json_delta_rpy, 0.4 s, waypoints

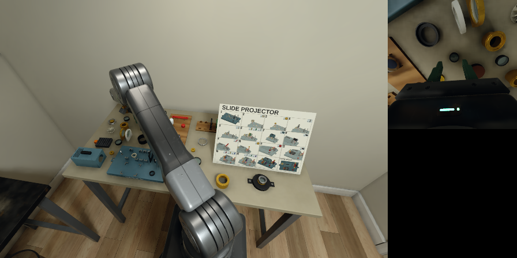R 596 443 62, 0 0 -100, 31 95 0, 49. Base. Camera -87 17 751, 70 12 -70, 17 -99 0

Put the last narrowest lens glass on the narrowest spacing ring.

{"arm": {"position": {"x": 3.2, "y": 4.4, "z": -45.2}}, "base": {"forward": 0.0, "left": -0.1, "turn_left": 0.0}}
